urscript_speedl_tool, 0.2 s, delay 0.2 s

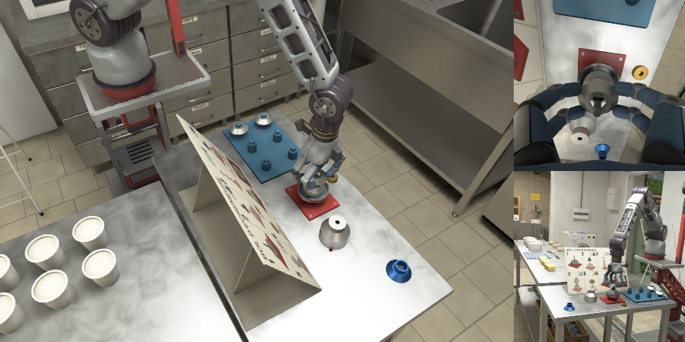R 147 711 607, -1 100 -1, 78 1 63, 41, tips 19 -30 131, 18 26 130, -18 26 130, -18 -29 131. Base. Camera 1657, 0 75 66, 100 1 0

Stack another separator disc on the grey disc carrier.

speedl(in_tool([0.000, 0.001, 0.051, 0.00, 0.00, 0.00]), a=5)
rq_move(203)
set_thumb([0.000, 0.000, 0.000])
set_index([0.000, 0.000, 0.000])
set_middle([0.000, 0.000, 0.000])
set_ring([0.000, 0.000, 0.000])
set_base([0.000, 0.000, 0.00])
